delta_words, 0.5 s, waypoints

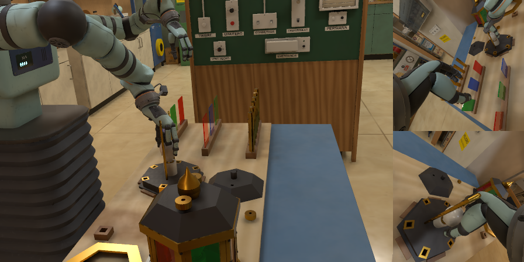R -107 379 903, -1 100 0, 59 0 -81, 41, tips 12 3 105, 13 76 105, 5 37 60. L -70 203 1240, 0 100 -1, -64 1 77, 42, tips 12 -12 105, 17 -67 106, 3 -66 105. Base. Camera 491, -3 35 94, 100 8 0

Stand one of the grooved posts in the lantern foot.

R right 3 up 36 away 2 close 1t500500500i500499500m500500502 L right 0 close 1t500500500i500500500m500501500 B500500500
